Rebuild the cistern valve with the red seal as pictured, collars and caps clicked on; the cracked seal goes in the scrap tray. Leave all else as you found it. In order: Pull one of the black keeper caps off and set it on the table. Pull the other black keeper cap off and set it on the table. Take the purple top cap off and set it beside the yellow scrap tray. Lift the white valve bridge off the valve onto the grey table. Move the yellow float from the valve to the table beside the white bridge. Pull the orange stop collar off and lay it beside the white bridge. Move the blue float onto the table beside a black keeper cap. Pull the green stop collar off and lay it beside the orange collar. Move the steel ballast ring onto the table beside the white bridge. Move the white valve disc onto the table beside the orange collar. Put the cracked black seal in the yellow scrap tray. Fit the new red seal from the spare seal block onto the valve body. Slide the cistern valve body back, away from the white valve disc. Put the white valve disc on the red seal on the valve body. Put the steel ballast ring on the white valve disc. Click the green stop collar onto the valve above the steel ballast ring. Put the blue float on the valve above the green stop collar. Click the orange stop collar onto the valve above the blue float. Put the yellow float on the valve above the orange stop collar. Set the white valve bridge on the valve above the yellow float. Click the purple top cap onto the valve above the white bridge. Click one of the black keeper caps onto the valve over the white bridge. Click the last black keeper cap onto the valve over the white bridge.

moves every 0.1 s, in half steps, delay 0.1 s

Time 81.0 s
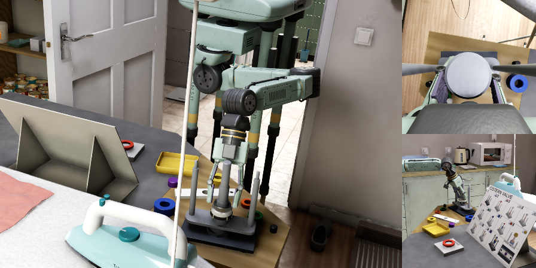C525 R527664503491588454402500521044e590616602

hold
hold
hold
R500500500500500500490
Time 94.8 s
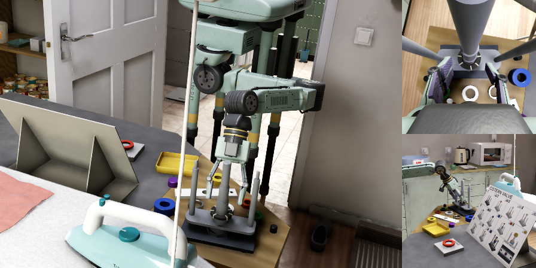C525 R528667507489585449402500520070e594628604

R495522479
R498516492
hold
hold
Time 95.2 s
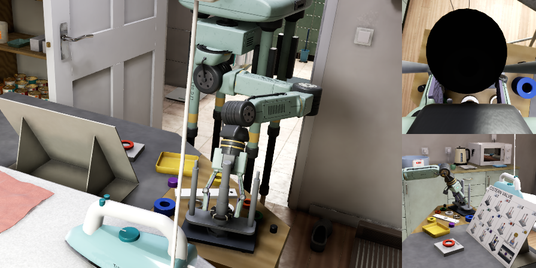C525 R527671503489585449402500521070e593630603

hold
R500500500500500500480
hold
hold
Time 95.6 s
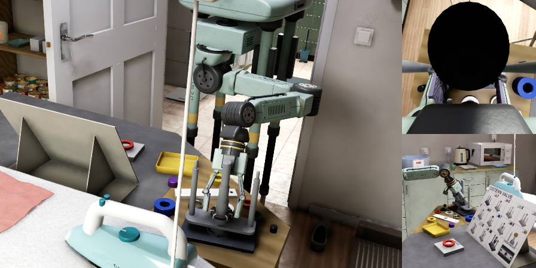C525 R527671503489585449402500520063e593630603

hold
hold
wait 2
R500500498
hold
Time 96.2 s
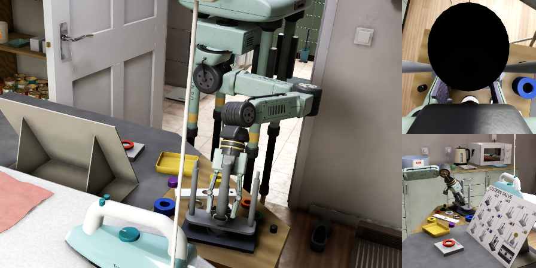C525 R527671503489585449402500521050e593630603

R500500498
hold
hold
R500470500
R500440500
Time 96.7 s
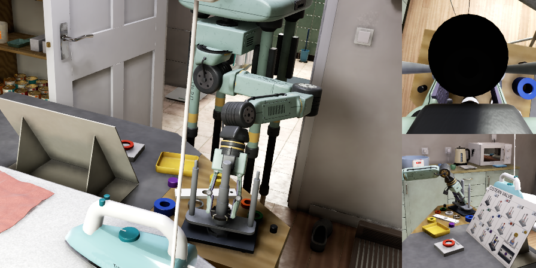C525 R527670503489585449402500521050e592630602

R500412500e494450499
R500398500
R500390500
R500390500e482446494
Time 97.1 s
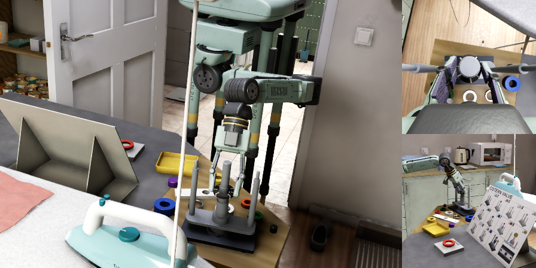C525 R528650503489585449402500521050e590620602

R500390498e481442496
R499398502500502500500e481448496
R493416514501510498500e485462499
R486440528503520495500e495476505
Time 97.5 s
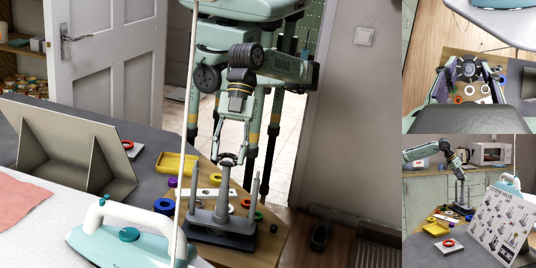C525 R527629504488585449403500523050e587609601

R478474553503528495500e510494514
R468498573505534495500e520506522
R463520585504538493500e524518523
R461530585504540493500e523524519
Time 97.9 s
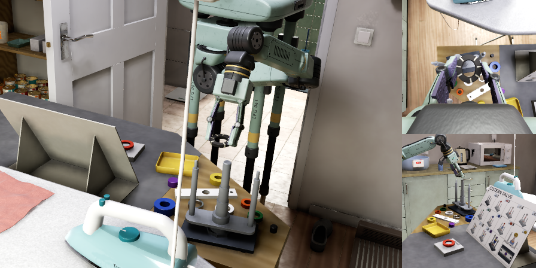C525 R521627517481587455411504545050e590609605

R461538585506540492500e523528517
R463542585506540492500e520528516
R464544583507540494500e515528511
R463546585509542494500
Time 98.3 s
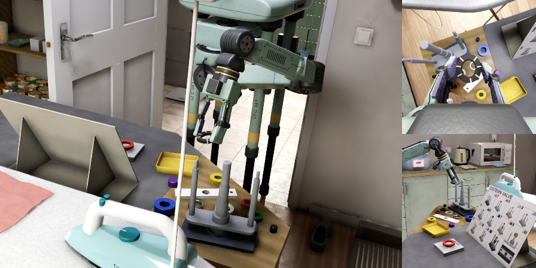C525 R513635535475590464427506568050e594615608

R464548583508540492500
R464552583506542492500
R466550580506540492500e506530501
R466552580506540492500e504526499
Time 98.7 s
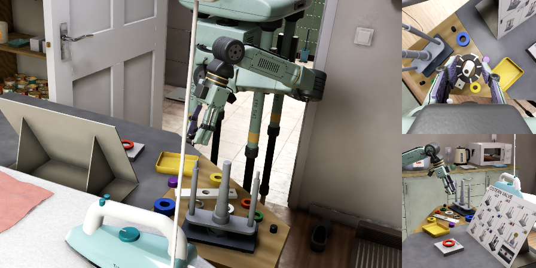C525 R506644552471593476450507586050e596622609

R466552580506540492500e501526496
R466556580507542494500e498530492
R467554576507540494500
R467558576506540492500
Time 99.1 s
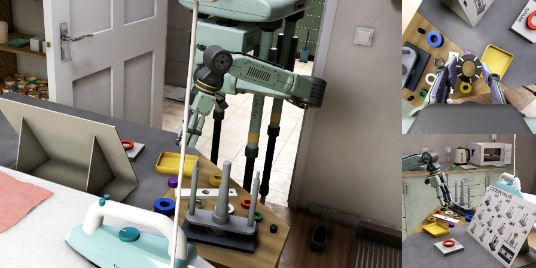C525 R499656568470595488477505597050e596628608

R468560573506540492500
R470562571506540492500
R475560559506536492500e487522479
R482556545505530495500
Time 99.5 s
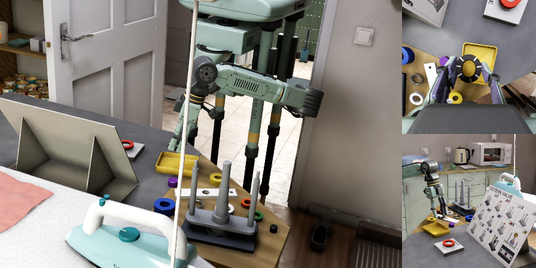C525 R493668582474597499504502600050e593634603

R491538525503518497500
R498522509
hold
hold
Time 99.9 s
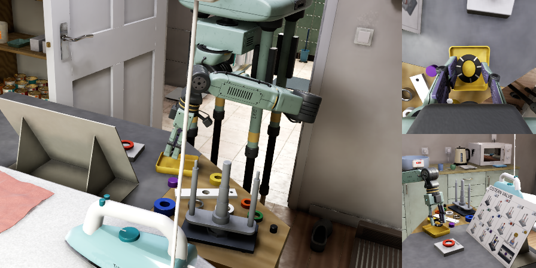C525 R492674585476597503512500599050e592636602

hold
R510514500
R520528499
R518540498
R508540498
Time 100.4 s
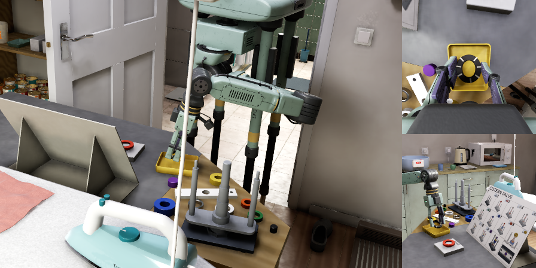C525 R494678585476597503512500599050e595640605

R502534500
R500524500
hold
hold
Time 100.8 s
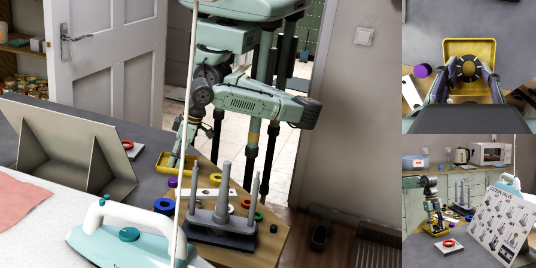C525 R495684585476597503512500599050e595644606

R500500500
Re500488500
hold
hold
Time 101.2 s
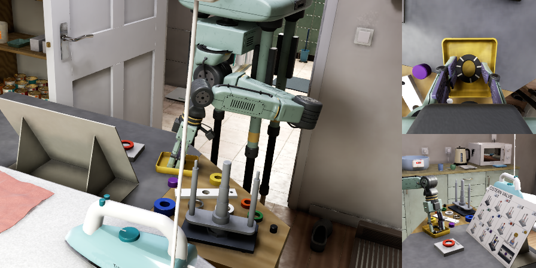C525 R495684585476597503512500599050e595642606

R500500500500500500512
hold
hold
hold
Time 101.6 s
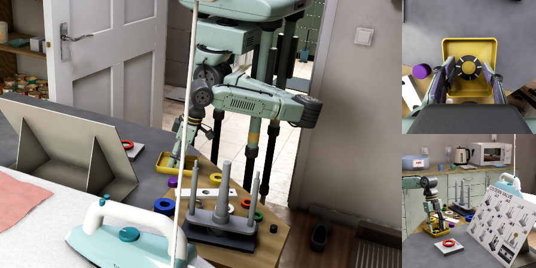C525 R495684585476597503512500599062e595642606

R500496500
R500476500
R496454501
R478444509501504506500
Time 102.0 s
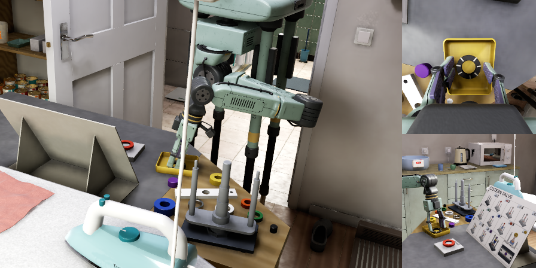C525 R495679585476597503512500599062e595640606

R455450519503506512500
R428458527504508516500
R410468536504510518508e451496442
R399478541505512519500e442498438
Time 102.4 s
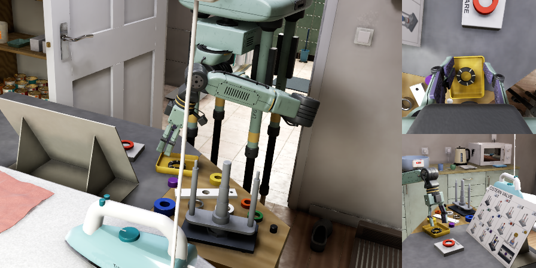C525 R482670590467594506517500599063e588638597

R395484543505512521500e436504439
R397490541505512521500e431508442
R399498541505510519500
R411506533504510518500
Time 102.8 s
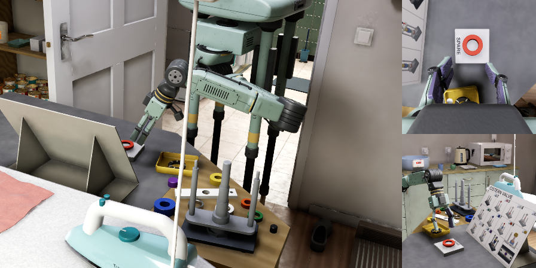C525 R460668599456589512525499597070e574639584

R433514528504508516500
R464514515
R487512505
R500506498
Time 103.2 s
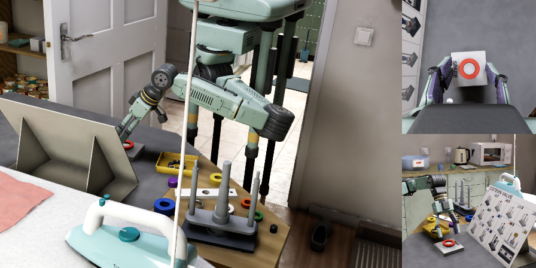C525 R451671603451586515529500596070e567643580

R502504500
hold
hold
R500528500
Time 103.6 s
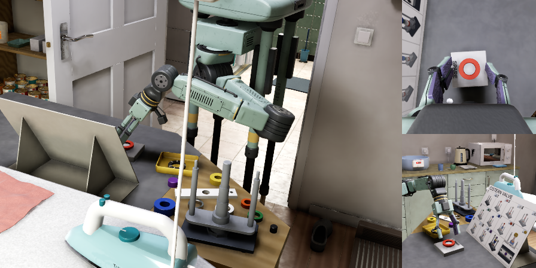C525 R451671603450585515529500596070e568643580

R500554502e513526509
R500548502
R500522502
R500506502498500500500
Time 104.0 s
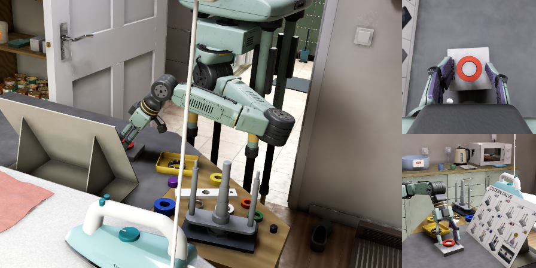C525 R451679603450585515529500596070e569647582

hold
hold
R500500498500500500482
hold
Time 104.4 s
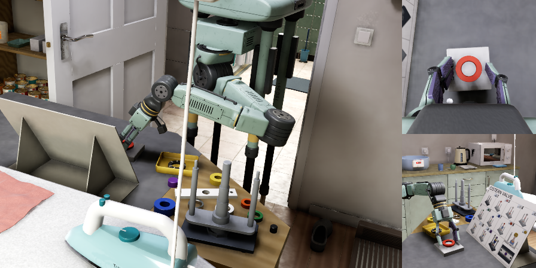C525 R451679603450585515529500596070e569647582

hold
hold
hold
hold
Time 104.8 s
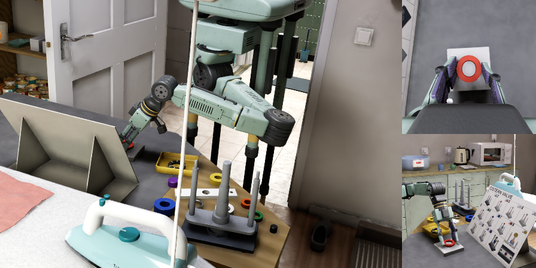C525 R451679603450585515529500596052e569647582

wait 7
R505474495500492500500
R511446487500484500500
R525428467500474500500
R537422448500466500500e540452523
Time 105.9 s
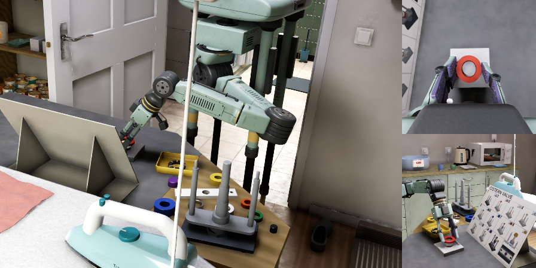C525 R453672601449585511522501598052e571643583

R550424433500462500500e549456534
R555434427500462500500e550464537
R557442421500462500500
R561446418500462502500e543472543
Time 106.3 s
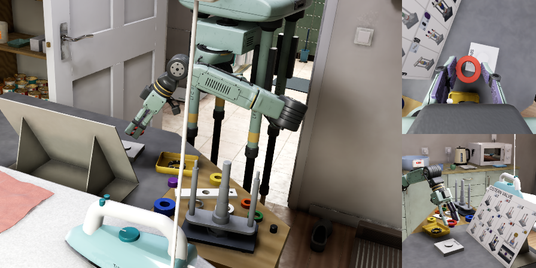C525 R463658587448585497495501600052e581635590

R563448417500460502500
R563452417500460500500
R563456417500462498500e523472529
R564458415500462500500e521470530
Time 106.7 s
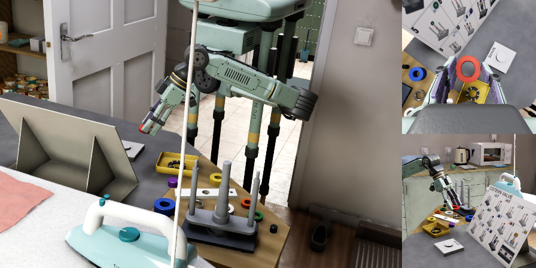C525 R476647570450585483468500595052e589630598

R566460414500460500500e521468530
R567460412500460500500e519470526
R565464412500462498500e510470518
R567466412500462498500e505472513
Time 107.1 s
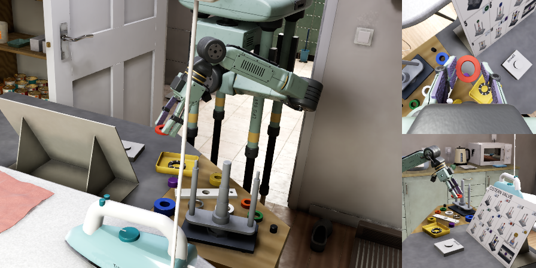C525 R490639552457585471443499582052e592624603

R566468414498460500500e503472512
R567468412498460500500e500470508
R567470412498462500500e497470505
R569474412500460498500e491470498
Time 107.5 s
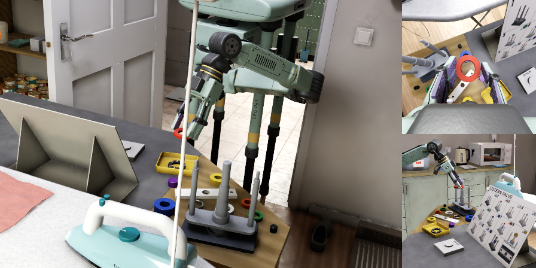C525 R503632534466585460423499564052e592618604

R569478412500460498500e488472495
R567480412500462498500e486472491
R565486412498462500500e483476488
R564494415498464500500e482482486
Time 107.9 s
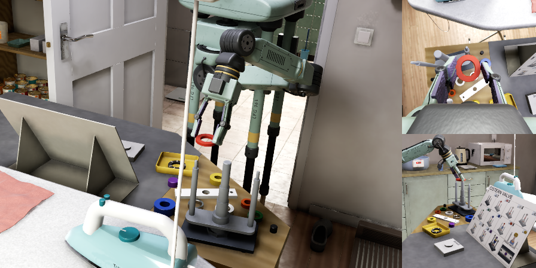C525 R518627516479586453409500540052e589612602

R552510432498470499500
R534520455498476499500
R515520478
R504514493
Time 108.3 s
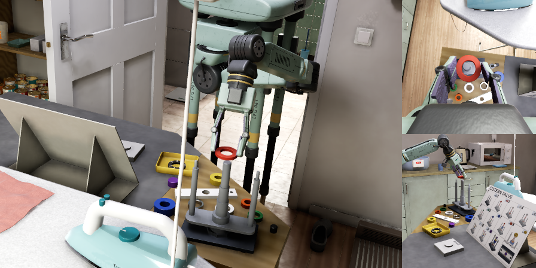C525 R528630504489585449402500521052e587612600

R500506500500500500500
hold
hold
R498500500
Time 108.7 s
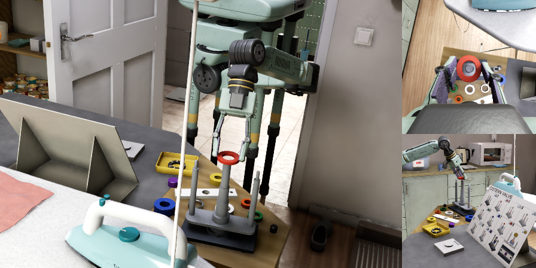C525 R528631503489585449402500521052e587612600

hold
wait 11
R500510500
R498522500
R500538500
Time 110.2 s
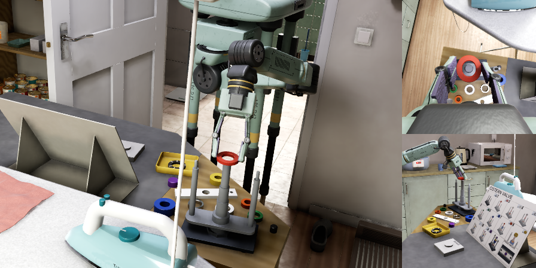C525 R528633503489585449402500521052e587613600

R500548500e509518504
R500562500e512524505
R500574500e511532504
R500578500
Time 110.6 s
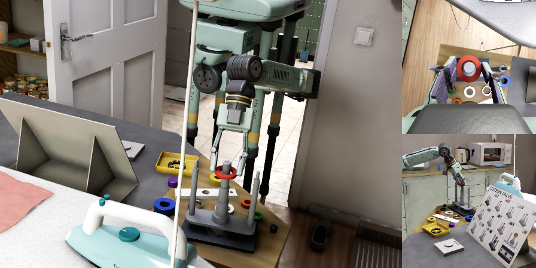C525 R528645503489585449402500521052e590619601

R500576500
R500578500
R500576500e507536503
R500570500e508526506
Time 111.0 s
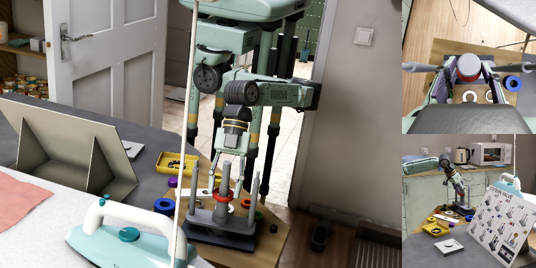C525 R528661503489585449402500521052e592628602

R500560500e505524505
R500544500e502522501
R500530502e502518501
R500512502
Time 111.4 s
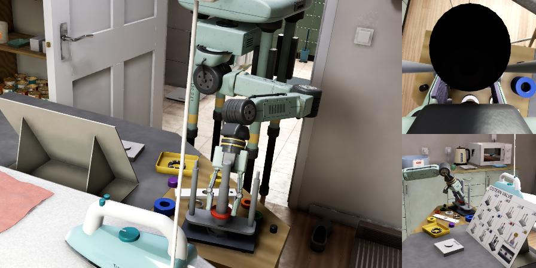C525 R527671503489585449402500521052e593632602

R500506500
hold
R500502500
R500502500500500500522
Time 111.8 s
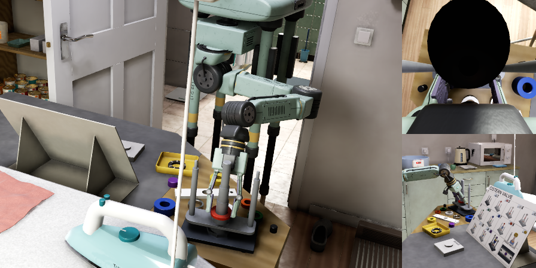C525 R527671503489585449402500521052e593632602

R500502500
hold
hold
hold
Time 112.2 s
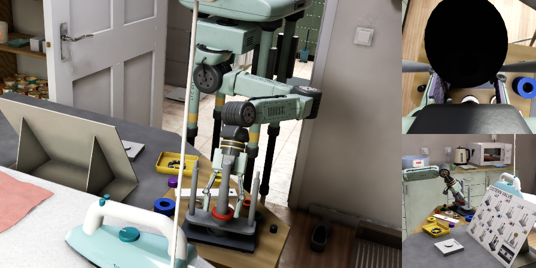C525 R527671503489585449402500521074e593633602

hold
R503498503
R506492517
R508488535
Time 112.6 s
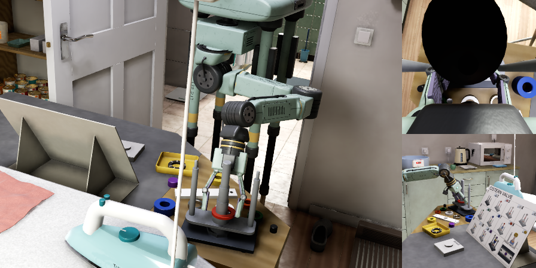C525 R528671505489585449402500521074e593633603

R512494559502498500500
R516506576e533502552
R518518586e538506563
R521526588504500499494e536512565
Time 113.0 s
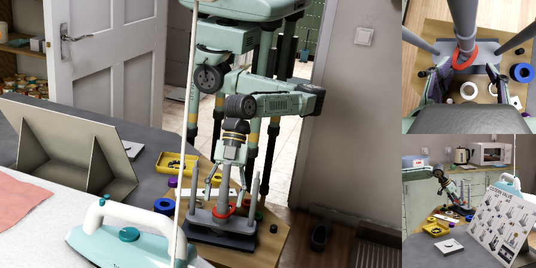C525 R529671518489585448402500521073e600633613

R518528574e527512553
R511532555
R504530534506498499500
R501526520
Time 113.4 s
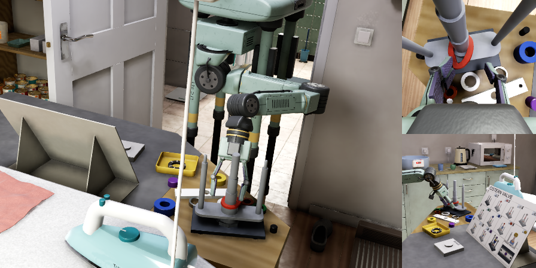C525 R533675528489585448402501521067e604636622

hold
hold
hold
R500500500507496503500
R502488491505492503490
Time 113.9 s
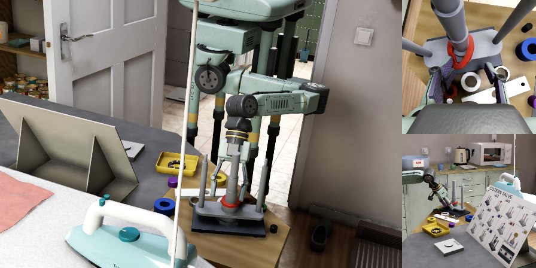C525 R533676528490585448402502521067e604636622

R502482483503490503500
R502482475503490503500
R502488467502490501500
R501494461502492501500
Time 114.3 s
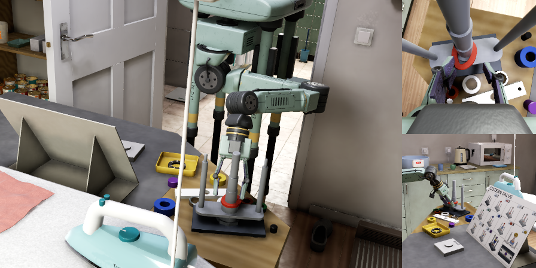C525 R534671524493585448401501514058e602633618

R499496459500494502500e485486473
R499496461500494502500e486486475
R498496476e490494482
R500496490
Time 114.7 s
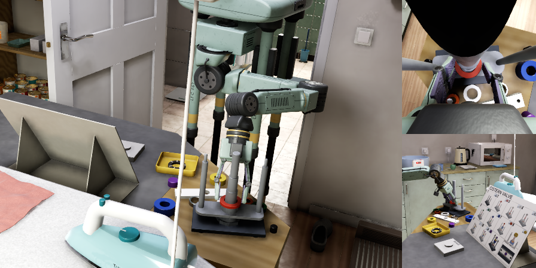C525 R534671517495585448400500509058e599631612

hold
hold
R500500500500500500508
R500500500
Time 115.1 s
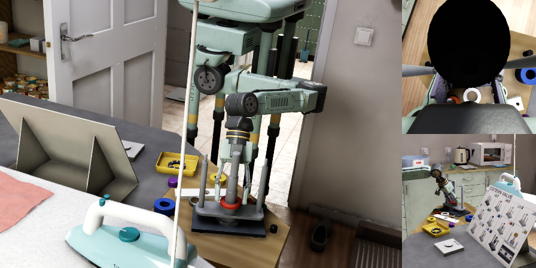C525 R534670516495585448400500509058e599631612

hold
hold
R500498500
R499482504500496500500
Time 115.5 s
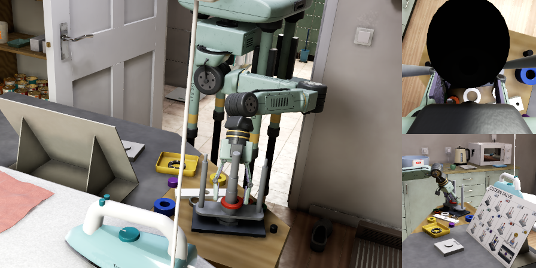C525 R534670516495585448400500509066e599631612

R498466509500494500500
R498472509
R499488504
hold
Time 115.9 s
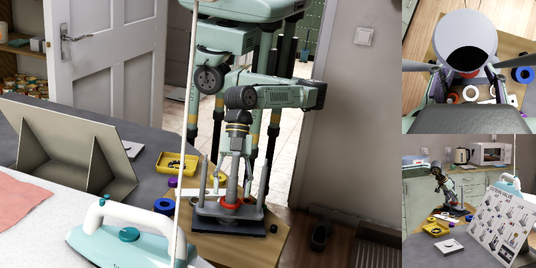C525 R534665518497585448400500507066e599629612

hold
R501500498500500500482
R503500493500500500460
R501502494500500500460
R500502498500500500460
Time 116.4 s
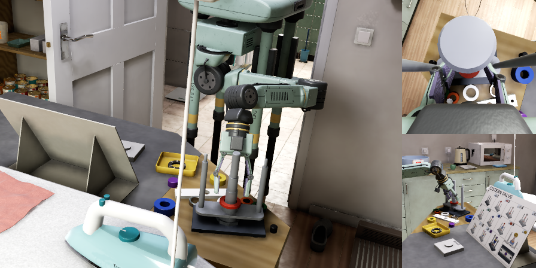C525 R534665517496585448400500507059e599629612

R500500500500500500466
hold
hold
hold
